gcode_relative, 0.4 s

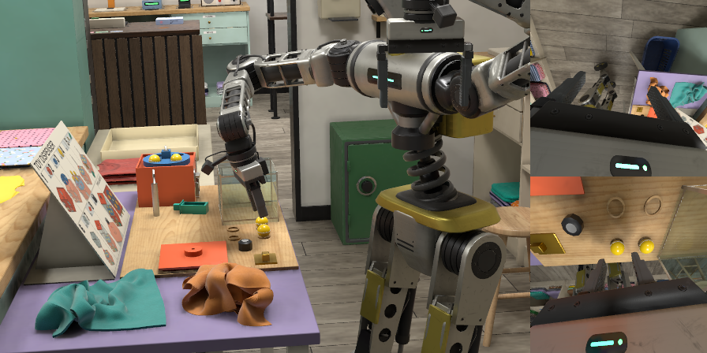R 292 -240 81, -25 5 -97, -21 -98 0, 45. L 339 420 444, 0 0 -100, 84 -54 0, 110. Base. Camera 1163 1462 697, -45 -85 -27, -88 47 -4

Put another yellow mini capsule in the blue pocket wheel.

T1 G91 G1 X-2.3 Y1.3 Z-18.2
